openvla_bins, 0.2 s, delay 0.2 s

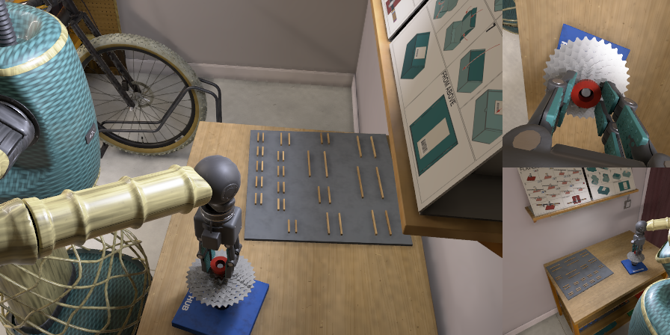R -64 192 1083, -1 74 67, 96 20 -21, 38. Camera 1044, 1 -74 -67

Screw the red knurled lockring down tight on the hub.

128 128 128 128 128 128 111
